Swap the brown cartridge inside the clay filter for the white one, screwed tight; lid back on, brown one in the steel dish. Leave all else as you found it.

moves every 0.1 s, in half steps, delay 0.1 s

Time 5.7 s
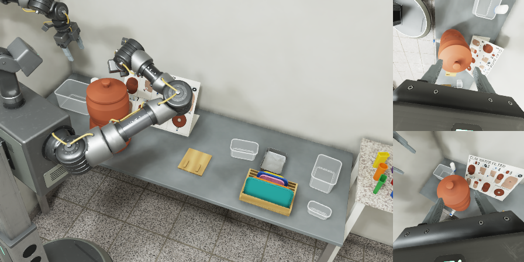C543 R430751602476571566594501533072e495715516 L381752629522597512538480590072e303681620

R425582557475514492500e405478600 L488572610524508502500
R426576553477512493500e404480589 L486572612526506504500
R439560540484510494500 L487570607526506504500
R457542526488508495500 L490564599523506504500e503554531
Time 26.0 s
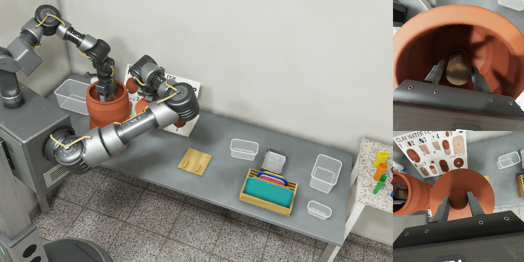C543 R471776586514585551596500473042e499709504 L409813624500600500551500586062e356712626

L498498499500590500500
L498498499500574500500e497504503
L500500500500544500500
hold
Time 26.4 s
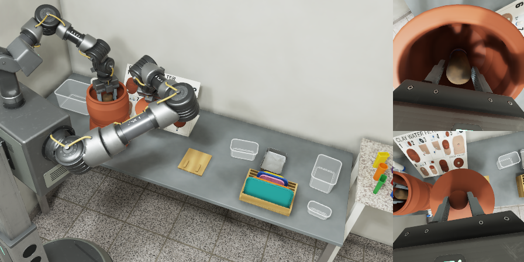C543 R472776586514585551596500473042e499709504 L410813624500600500587500549062e356712627

hold
hold
hold
L498498499500498500460
L498498499500494500460
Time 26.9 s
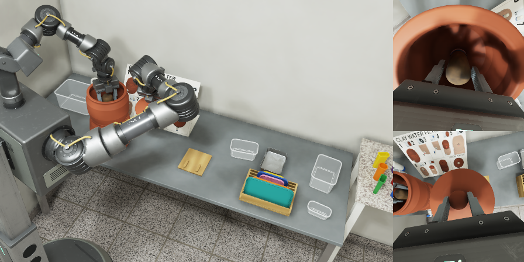C543 R471776586514585551596500473042e499709504 L410813624500600500587500549062e356712627

L498500499500486500460
L498500499500476500460
L498500499500454500490
L498500499500430500490
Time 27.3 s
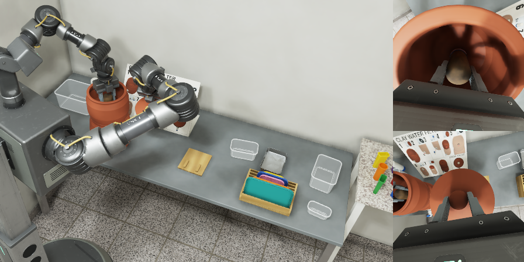C543 R472776586514585551596500473042e499709504 L410813624500600500580500560049e355712627

L498500499500408500490
L498500499500392500500
L498500499500384500500
L498500499500382500500
